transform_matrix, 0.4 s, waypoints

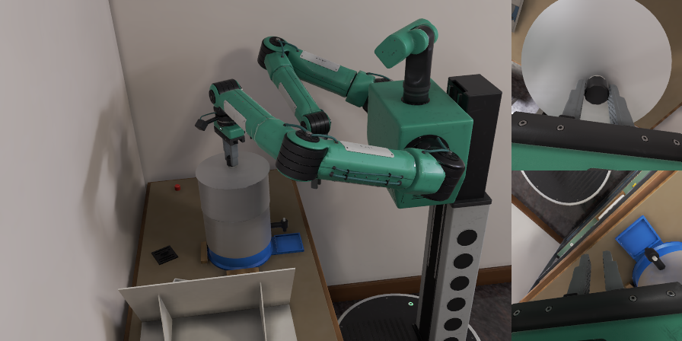R 335 -60 211, 0 0 -100, 54 84 0, 18. L 599 1 364, 1 0 -100, 40 -92 0, 31. Base. Camera 595 1415 1150, -4 -86 -51, -99 8 -6
right matrix: -0.842 0.539 0.001 0.335 0.539 0.842 0.000 -0.060 -0.001 0.000 -1.000 0.211; gripper: 0.018
left matrix: 0.918 0.396 0.007 0.599 0.396 -0.918 0.000 0.001 0.006 0.002 -1.000 0.364; gripper: 0.031
base: 0.000 0.000 0.000

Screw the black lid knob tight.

right matrix: -0.842 0.539 0.000 0.336 0.539 0.842 0.000 -0.060 0.000 0.000 -1.000 0.211
left matrix: 0.857 -0.515 -0.004 0.599 -0.515 -0.857 0.004 0.000 -0.006 -0.001 -1.000 0.360; gripper: 0.000
